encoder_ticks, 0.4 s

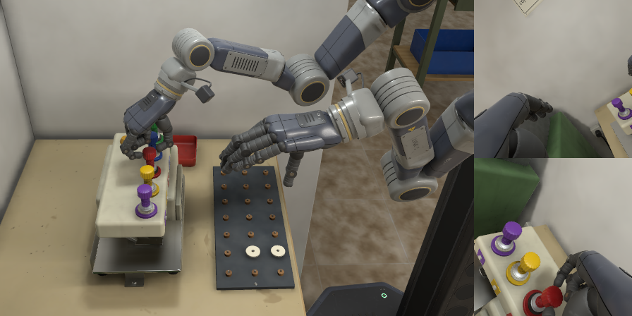R joints -5 47 -14 66 14 -75 -5, 646 -53 989, 0 0 -100, 92 40 0, 17, tips 18 24 106, 18 69 108, 6 43 67, -10 40 60, -21 39 54. L joints -55 29 60 136 -9 -85 -22, 467 191 1137, 47 0 -88, -88 -1 -47, 96, tips 15 12 123, 21 -106 124, 4 -106 125, -13 -107 122, -28 -104 102. Torso joints 667. Base. Camera 610 819 1661, -13 -78 -62, -99 14 4
1996,2585,1893,2794,2207,1199,1987,17,18,24,106,18,69,108,6,43,67,-10,40,60,-21,39,54,1419,2373,2729,3597,1942,1086,1799,96,15,12,123,21,-106,124,4,-106,125,-13,-107,122,-28,-104,102,667,0,0,2048

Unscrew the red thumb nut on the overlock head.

1855,2629,1900,2715,1826,1062,2644,17,17,26,106,17,67,108,6,43,74,-9,41,65,-21,39,59,1419,2374,2729,3595,1942,1086,1799,96,15,12,123,21,-106,124,4,-106,125,-13,-107,122,-28,-104,102,667,0,0,2048
